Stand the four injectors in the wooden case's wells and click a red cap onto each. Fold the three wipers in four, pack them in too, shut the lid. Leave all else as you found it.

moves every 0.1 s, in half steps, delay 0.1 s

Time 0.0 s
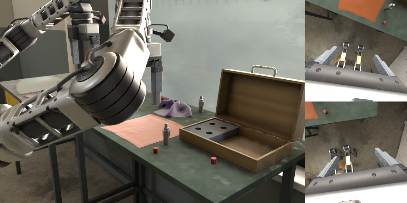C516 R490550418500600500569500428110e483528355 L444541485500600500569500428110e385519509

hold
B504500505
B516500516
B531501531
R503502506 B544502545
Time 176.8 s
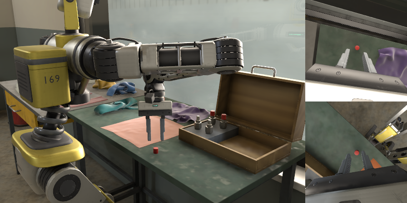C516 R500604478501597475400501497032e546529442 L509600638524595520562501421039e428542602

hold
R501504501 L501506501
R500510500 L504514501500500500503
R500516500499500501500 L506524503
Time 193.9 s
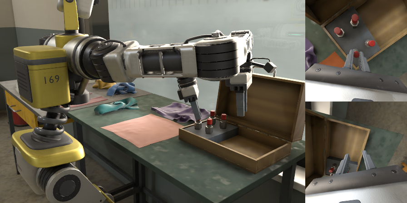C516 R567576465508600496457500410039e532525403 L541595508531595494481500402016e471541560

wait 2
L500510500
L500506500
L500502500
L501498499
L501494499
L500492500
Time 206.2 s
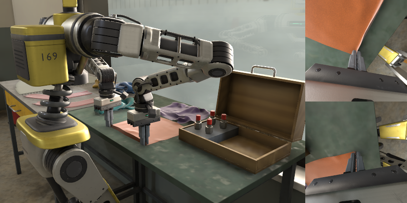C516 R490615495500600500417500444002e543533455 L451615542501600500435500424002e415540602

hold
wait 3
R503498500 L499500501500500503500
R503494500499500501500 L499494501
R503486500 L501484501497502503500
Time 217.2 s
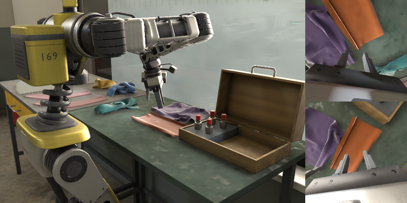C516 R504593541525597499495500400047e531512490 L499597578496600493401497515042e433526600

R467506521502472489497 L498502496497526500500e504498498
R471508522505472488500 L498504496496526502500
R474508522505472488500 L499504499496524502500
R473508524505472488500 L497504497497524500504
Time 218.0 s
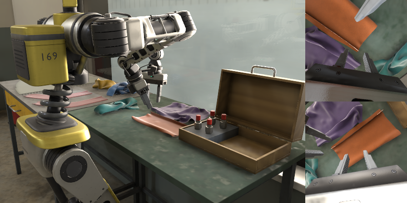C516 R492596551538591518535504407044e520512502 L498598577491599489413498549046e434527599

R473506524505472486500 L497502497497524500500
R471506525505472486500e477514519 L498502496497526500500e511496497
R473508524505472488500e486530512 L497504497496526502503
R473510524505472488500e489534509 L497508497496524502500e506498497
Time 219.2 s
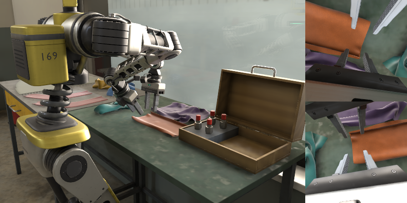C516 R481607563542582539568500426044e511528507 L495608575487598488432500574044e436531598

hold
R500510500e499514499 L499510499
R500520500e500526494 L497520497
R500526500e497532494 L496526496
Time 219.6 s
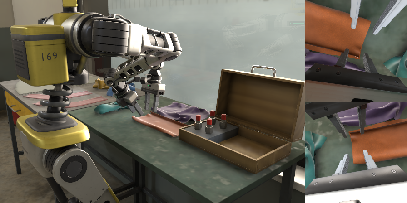C516 R481609563542582539568500426044e511531507 L495610574487598488432500574044e436532598

R500524500e497530494 L497524497
L499514499
R500504500
hold
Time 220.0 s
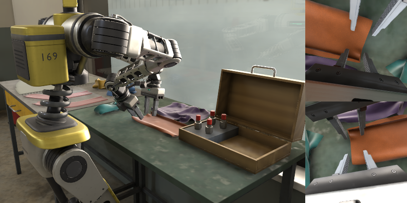C516 R481612563542582539567500426044e511534506 L494613574487598488432500574044e436533597

hold
L500502500
R500502500 L499504499
R501502501 L499506499
R501504501 L499506499
R501502501500500500493 L500506500500500500493
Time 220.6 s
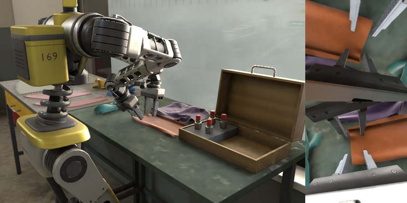C516 R481613564542582539567500426044e511535506 L494614574487598488432500574044e436534597

R501502499 L503504497
R504500496500500500493 L504504496500500500490
R508502494 L505506494500500500490
R510502495500500500492 L504506493500500500494
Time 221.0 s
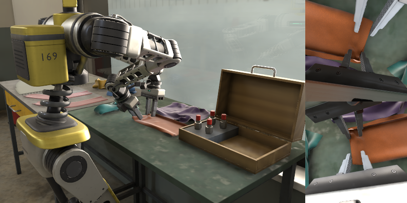C516 R482613563542582539568500426030e512535505 L495614573488599488432501574027e437534596

R507502495 L504506493
R507504495500500500490 L504508493499500501492
R508504497500500500490 L504508493
R510506498500500500496 L504506493501500501495
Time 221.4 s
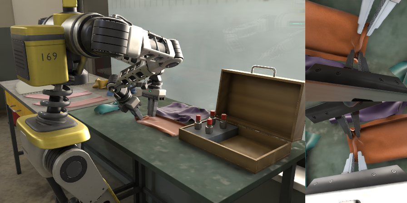C516 R483613562542582539568501426012e513534505 L496614572488598488432501574013e438535596

R511508497 L504506493
R510510495499500501495 L504508496
R508510494497500500495 L505508494
R507510493497500500495 L505508494
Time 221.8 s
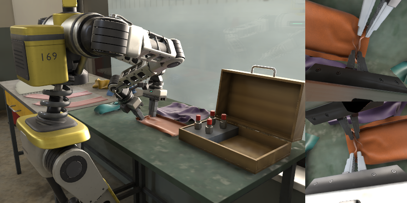C516 R485614562542582540568501427009e514534504 L497614571488599489433500574008e439535595

R505510494499500501495 L503506497
hold
hold
hold
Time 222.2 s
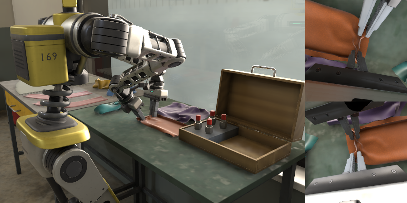C516 R486614561542581540568501427009e515534504 L498614570487599488432500574008e440535595

L501502501
hold
L500502500500500500495
L500502500
hold
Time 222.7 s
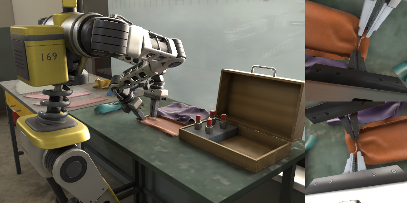C516 R486614561542581540568501427009e515534503 L498614570488599488433500574003e440535595

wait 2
L500502503
L500502503500500500514
L500502503500500500504
L500502500500500500492
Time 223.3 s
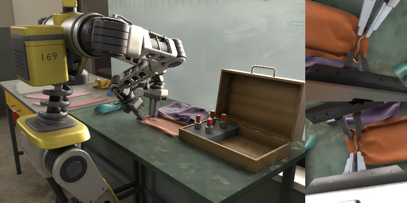C516 R486614561542582540568501427009e515534504 L498614570488599488433500574005e440535595

L500502500500500500495
hold
hold
hold
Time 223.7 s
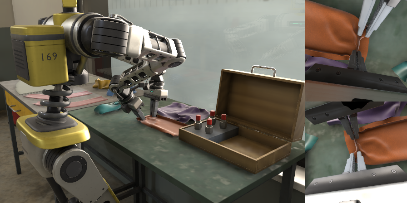C516 R486614561542582540568501427009e515534503 L498614570488599488433500574003e440535595

hold
L500502500500500500515
L497502500499500501510
L496502502
L495500506499498499508
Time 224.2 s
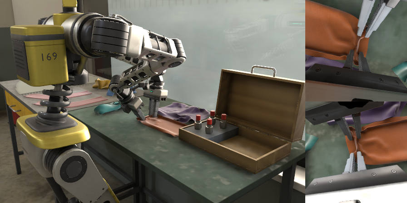C516 R486614561542582540568501427009e515534503 L497614570487598488433500574013e439535595

L492498509497498497500
L493500510496500496512
L493500510496500496500
L492500509497500497505
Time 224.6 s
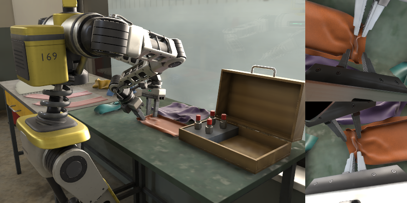C516 R486614561542582540568501427009e515534503 L496614572490598485432504573036e436535597

L493500507496500499500
L495502506
L497504503
L500506500
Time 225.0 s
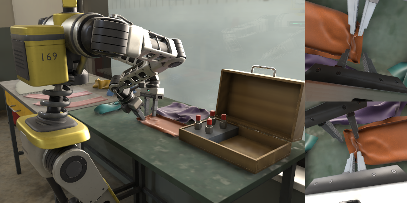C516 R486614561542582540568501427009e515534503 L494614573491598483432506573041e434535598

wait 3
L500504500
L500506500
L500508500
L500508500500500500494
L501508499
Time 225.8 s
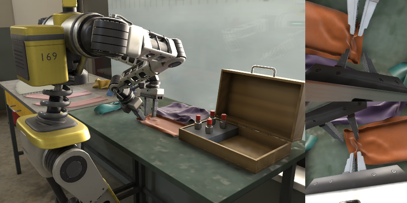C516 R486614561542581540568501427009e515534503 L494615573490598484432506573041e434535598

L505508494499500499494
L508508491
L507506490499500499490
L505506491499500499490
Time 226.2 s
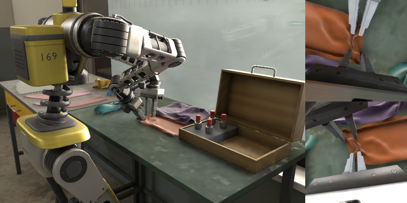C516 R486614561542581540568501427009e515534503 L495615572491598484432506573020e435536597

L504508496500500500496
L504508496
L504508496499500501494
L505508494
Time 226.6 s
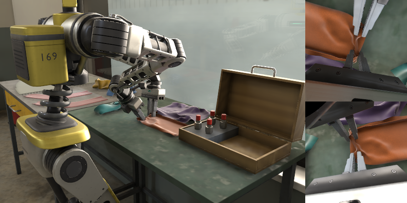C516 R486614561542581540568501427009e515534503 L496615571491598484432506573011e436536597

L504508496
hold
L501508499500500500494
L503508497500500500494
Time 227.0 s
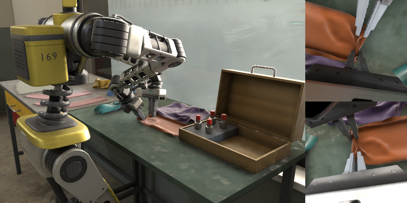C516 R486614561542581540568501427009e515534503 L497614571491598483432506573008e436536596

L504508496
hold
L501508499
hold
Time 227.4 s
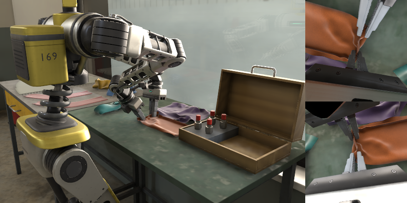C516 R486614561542581540568501427009e515534503 L498614570491598483432506573008e437536596

hold
R501506499 L500502500
R501500499 L501496499
R503490497 L501488499
R501480496 L503480497
R501474496 L503476497501500501500
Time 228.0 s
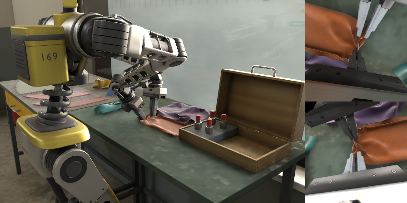C516 R486611560542582539568501427009e516532503 L498612569491598483432506573004e437535596

R505474494 L507472495
R508474491 L508470491501500501500
R508472491501500501500 L510472490
R508474488 L511474488
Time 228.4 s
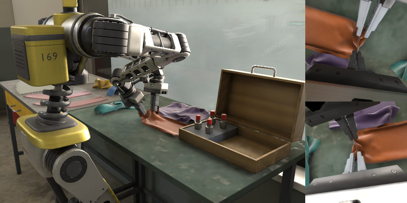C516 R488605559541582540568501427009e519528502 L499606568490598484432505573004e438532596

R512474487 L514474485501500501500
R515476484 L513476483
R516478482 L513478483
R515480481 L516478482
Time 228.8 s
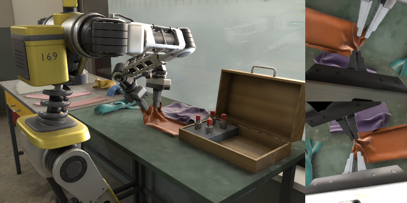C516 R491600555541582540568502427009e523524499 L502600564489598485432504573004e441530595

R516480480 L518480481501500501500
R518482478501502501500 L518482478
R519484477 L519484477
R520486478 L520486475501500501500e526488483
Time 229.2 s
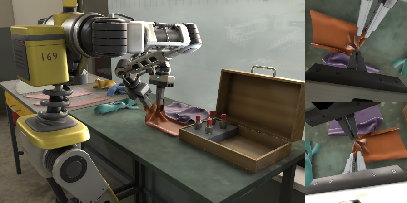C516 R494596550541582540567503426009e528520494 L506596560489598486432503573004e446529592

R520488475 L520488475
R522490474 L522488477
R522492474 L522492474
R522496474500500500500 L523494472501500501500
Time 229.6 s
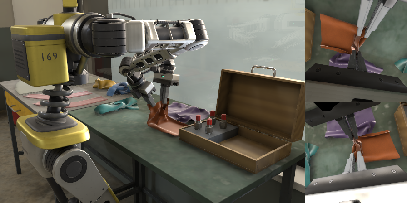C516 R499593545541582540567503426009e532517489 L511594554488598486432502573004e451527588

R522498474 L523496472
R522498474 L522498474
R522500474501500501500 L520502475
R522504474 L522504474501500501500
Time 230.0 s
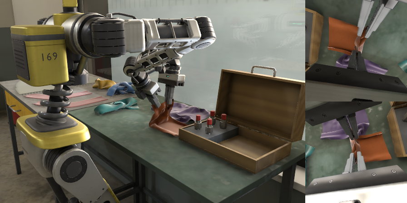C516 R504593539541582541568503426009e536516482 L515593548487598487432501573004e457527583

R522506474 L522506474
R520508475 L520508475
R520510475 L522510477
R520512475 L522512477503500500500
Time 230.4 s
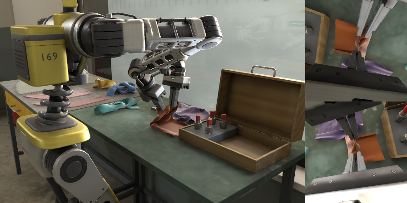C516 R508594533540582541567504426009e540516476 L520595542486598488432500573004e462529576

R519514477 L519514477
R516518477 L518516478
R516518480501500501500 L518518481e519506471
R515520481 L516520482501500501500e519502468
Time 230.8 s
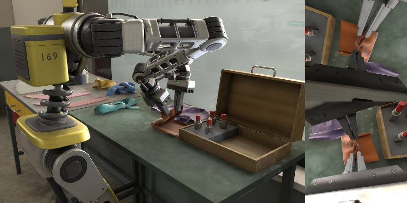C516 R512598529540582541567504426009e542517470 L524598538486598489432499573004e466531570

R513522483 L515520484
R512524484 L512522484
R511524485 L512524487
R511524485 L511526488501500501500
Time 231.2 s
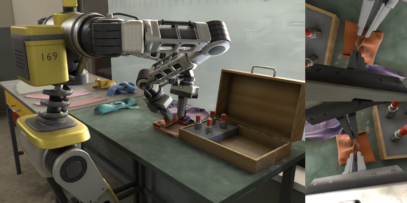C516 R515603525540582542567504426009e543520467 L527603534485598489432498573004e469533563

R508526488 L508526488
R505528491501500501500 L508526491
R505528494 L505528494
R504524496 L504524496501500501500
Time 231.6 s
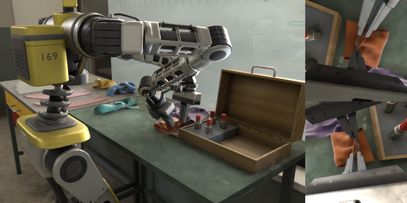C516 R517609523540582542567505426009e543524464 L528610532484598490432497573004e470536557

R501520496 L501520499
R501516499 L501516499
R500512500 L501512501
hold
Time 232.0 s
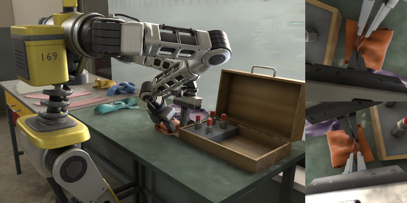C516 R517612523540581542567505426009e543526464 L529613532484598490432496573004e471538554

L500504500
hold
hold
R500500500499500501515 L501500501500500500508
R500496500499500501517 L501498501500500500520
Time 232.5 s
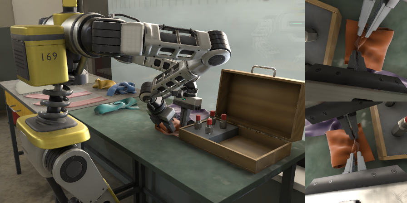C516 R517612522539582542567505426021e543526464 L529613532484598490432496573012e471538554

R501492501 L500496500
R500492500 L499492499
R500494500
hold
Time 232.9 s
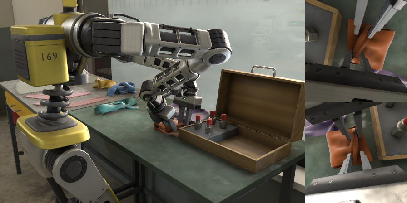C516 R517611523539582542567505426026e543525464 L529612532484598490432496573024e470538555

hold
hold
R505494494 L506496497
R512484487e509496467 L510490493
R515470484e511494453 L512482487
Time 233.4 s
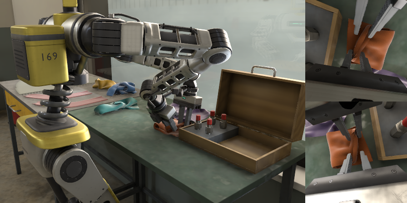C516 R517610522539582542567505426026e544524461 L529611531484598490432496573024e471537553

R515460484 L512476487
R512454490499504501500 L511470488
R505458491497508503500 L508464491
R500468494496512504500 L504462498501498499500
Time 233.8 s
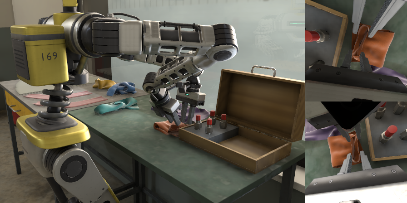C516 R520601519539582541566506425026e545519454 L532605529484598491432496573024e473534551

R497478497493518507500 L502462504
R497484497492520509500 L496464510501494496500
R496484496492520509500 L494464516503492494500
R496484496492520509500 L492466520504492493500e486472547
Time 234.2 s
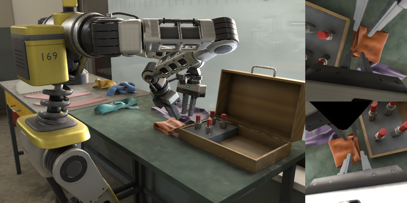C516 R520596518539586531555505417026e545516457 L532597530487599491430497571024e471530559

R496484496492520509500 L492468520503492491500
R496484496493520507500 L491470522501492493500
R496484496493520507500 L491474522503492494504
R496484496492520509500 L488480522503488497500
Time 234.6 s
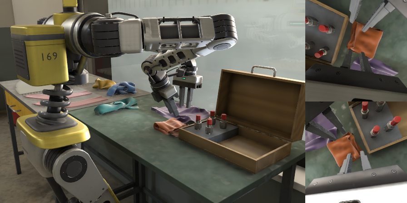C516 R519592517538590521542503409026e545514459 L530590535493600493425500567027e468525568

R494484495492520509500 L488490522501486499500
R493484496492520509500 L487496523500486500500
R496486499493520507504 L485500522500486500500
R496492502497522506500 L485500522501486501500
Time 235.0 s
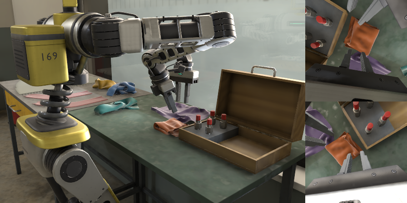C516 R517589516534594510527500404026e544512461 L527588539495600493419500558028e464524574

R496496504502522504500 L488500522501486501500
R496498507503522503500 L488500522500486500500
R496500507503522503500 L485502522500486500500
R496502507503522506500 L485502522501486501500
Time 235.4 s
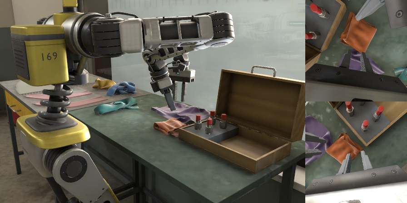C516 R517588517532595505510501401030e544513463 L524588544496600493413500549028e461524578

R497502506503522506500 L487500523503486500500e485492519
R499502507503524503500 L487500523501486499500e488490519
R496500507503524503500 L487500523500486500504
R495500509503522503500 L485500522500486500500
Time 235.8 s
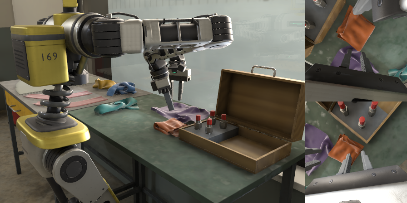C516 R516588518530595501493504400030e544515465 L521588549497600494408499540028e458522583

R496500507503522503504 L485500522501486501500
R496502507504522504500 L487500523501486501500
R496502507504522504500e499500507 L487500523500486500500
R496500507503522503500 L487500523500486500500
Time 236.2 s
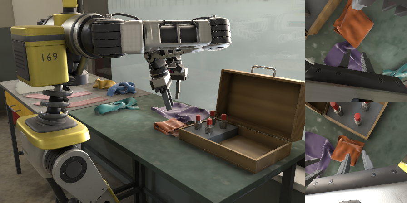C516 R515588520527596499474506404034e543516466 L518588555497600494404499528032e454522586

R496500507503522503500 L485502522503486500500
R496500507503522503500 L487502520503486500500
R497500509503522503500 L488500522500486500500
R496500507503522506500 L487500523500486500500
